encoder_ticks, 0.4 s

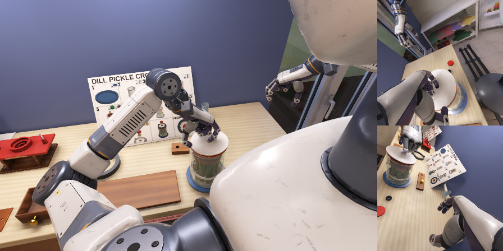R joints 81 88 -73 117 103 -62 -15, 454 -341 216, 0 0 -100, 73 68 0, 62, tips 14 8 124, 23 85 126, 6 85 125, -10 40 66, -22 39 60. L joints 63 26 -54 113 87 -91 -6, 403 7 186, -14 10 -98, -3 99 11, 36, tips 15 -12 112, 15 -81 112, 6 -43 74, -10 -40 66, -22 -39 59. Torso joints 746. Base. Camera 2 203 621, 72 -29 -63, -39 -92 -2
2970,3046,1222,3383,3218,1346,1875,62,14,8,124,23,85,126,6,85,125,-10,40,66,-22,39,60,2762,2340,1435,3337,3036,1016,1977,36,15,-12,112,15,-81,112,6,-43,74,-10,-40,66,-22,-39,59,746,0,0,2048

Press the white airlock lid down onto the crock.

2971,3044,1222,3381,3217,1345,1876,62,15,8,124,23,85,126,6,85,125,-10,41,66,-21,39,60,2759,2343,1433,3331,3035,1015,1967,36,15,-12,112,14,-83,114,6,-44,75,-10,-40,66,-21,-40,59,745,0,0,2048
